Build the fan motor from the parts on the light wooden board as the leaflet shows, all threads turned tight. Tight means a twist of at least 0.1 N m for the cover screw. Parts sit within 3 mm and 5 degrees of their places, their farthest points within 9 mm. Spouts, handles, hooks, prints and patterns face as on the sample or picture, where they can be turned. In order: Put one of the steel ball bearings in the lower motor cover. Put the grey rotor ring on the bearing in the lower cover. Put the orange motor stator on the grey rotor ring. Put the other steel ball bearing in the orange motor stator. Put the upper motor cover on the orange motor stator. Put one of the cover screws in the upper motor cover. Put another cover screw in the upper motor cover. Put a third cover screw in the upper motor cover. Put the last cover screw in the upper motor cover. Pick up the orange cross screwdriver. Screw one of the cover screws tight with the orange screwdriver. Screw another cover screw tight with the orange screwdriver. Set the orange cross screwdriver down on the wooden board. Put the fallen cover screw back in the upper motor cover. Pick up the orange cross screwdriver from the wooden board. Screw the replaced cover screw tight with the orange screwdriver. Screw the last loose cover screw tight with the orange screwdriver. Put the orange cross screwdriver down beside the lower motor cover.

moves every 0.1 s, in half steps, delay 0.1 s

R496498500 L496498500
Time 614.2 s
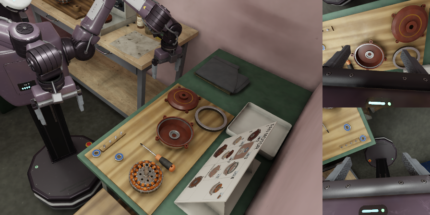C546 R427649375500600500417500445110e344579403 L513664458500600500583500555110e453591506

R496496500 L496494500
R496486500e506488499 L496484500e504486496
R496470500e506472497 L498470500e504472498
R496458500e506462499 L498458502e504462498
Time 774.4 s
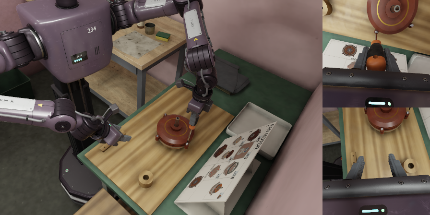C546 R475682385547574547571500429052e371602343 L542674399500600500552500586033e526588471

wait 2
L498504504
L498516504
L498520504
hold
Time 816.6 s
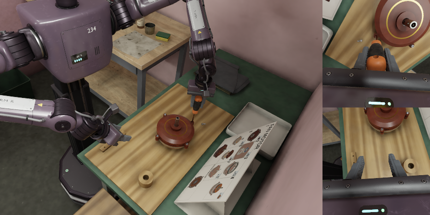C546 R475682385547574547571500429052e371602343 L550688433501600500402501518032e529584498

L498504502500592500500
L500506504498590500500
L500504502500590500500
L500502502500588500500
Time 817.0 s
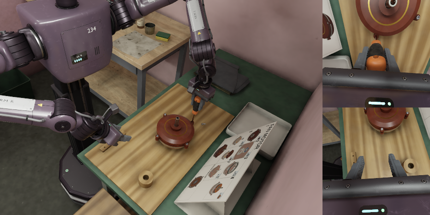C546 R475682385547574547571500429052e371602343 L550689433500600500443500582032e528583496

L500502500500560500500
L500502504498524500500
hold
hold
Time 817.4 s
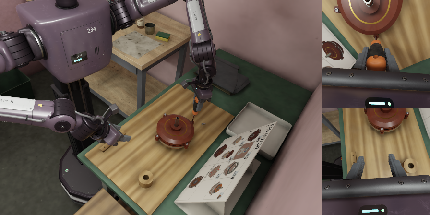C546 R474682385547574547571500429052e371602343 L550689433500600500476500597032e528583496

L498490504e504510504
L498482504e505510507
L498480502
hold
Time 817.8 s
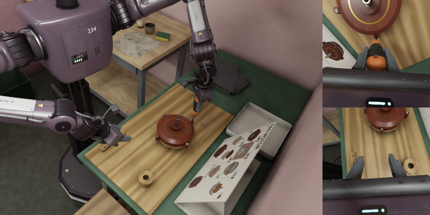C546 R475682385547574547571501429052e371602343 L550689434499600500476499597032e529584498

hold
hold
L500482498
hold
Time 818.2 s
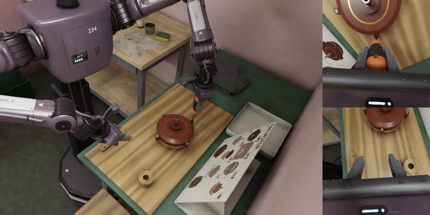C546 R475682385547574547571500429052e370602343 L550688434499600501476499597032e529584498

L500484498498496498500
L500484498498492498500e504508500
L500490500498494498500
L500500500
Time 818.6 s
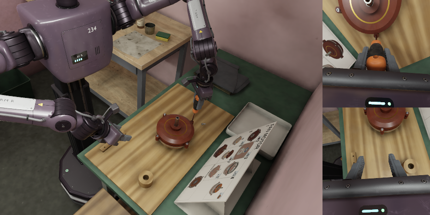C546 R475682386547574547571500429052e371602343 L550686434500600501473499596032e529584498

hold
hold
L500480500e503508506
L498460500e502506514
